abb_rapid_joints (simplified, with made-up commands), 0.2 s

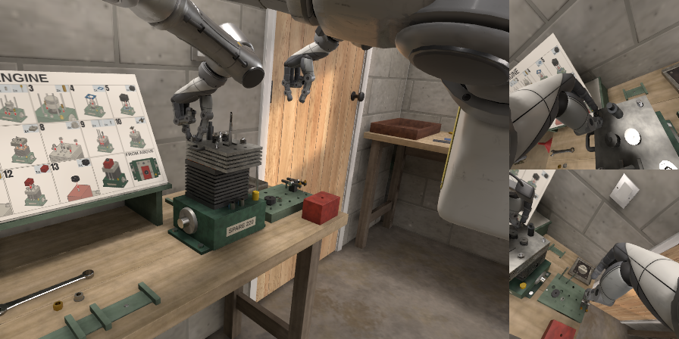R joints 97 82 -93 135 62 -65 83, 592 -248 352, 0 0 -100, 100 0 0, 12, tips 15 31 134, 17 70 135, 7 47 80, -11 43 71. L joints 96 37 -96 103 59 -77 111, 697 17 254, 0 -1 -100, -96 -27 1, 5, tips 16 -35 133, 17 -66 135, 7 -47 73, -11 -44 65. Torso joints 691. Base. Camera 42 512 422, 64 -71 -29, -73 -68 6
T_ROB_R: MoveAbsJ [97.2,81.7,-92.7,134.6,62.0,-65.1,83.4], v10, fine, tool0;
T_ROB_R: g_MoveTo 12.0;
T_ROB_R: Set_thumb [15.3,30.7,134.2];
T_ROB_R: Set_index [16.5,70.4,135.4];
T_ROB_R: Set_middle [6.7,47.5,80.3];
T_ROB_R: Set_ring [-10.5,43.2,71.0];
T_ROB_L: MoveAbsJ [96.0,36.8,-95.7,103.3,59.2,-77.0,110.6], v10, fine, tool0;
T_ROB_L: g_MoveTo 5.3;
T_ROB_L: Set_thumb [16.1,-35.2,133.4];
T_ROB_L: Set_index [17.1,-66.3,134.8];
T_ROB_L: Set_middle [7.3,-47.0,72.8];
T_ROB_L: Set_ring [-10.7,-44.1,65.0];
Set_torso [690.6];
Set_base [0.0,0.0,0.0];

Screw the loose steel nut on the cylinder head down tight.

T_ROB_R: MoveAbsJ [97.2,81.7,-92.7,134.5,62.1,-65.1,83.4], v10, fine, tool0;
T_ROB_R: g_MoveTo 12.2;
T_ROB_R: Set_thumb [15.3,30.2,134.4];
T_ROB_R: Set_index [16.6,70.2,135.2];
T_ROB_R: Set_middle [6.6,47.5,80.4];
T_ROB_R: Set_ring [-10.6,43.4,70.8];
T_ROB_L: MoveAbsJ [97.5,29.2,-94.4,95.0,69.3,-91.8,128.8], v200, fine, tool0;
T_ROB_L: Set_thumb [16.2,-35.0,133.5];
T_ROB_L: Set_index [17.1,-66.7,135.3];
T_ROB_L: Set_middle [6.8,-47.0,77.9];
T_ROB_L: Set_ring [-10.7,-43.6,69.1];
Set_base [0.0,0.1,0.0];
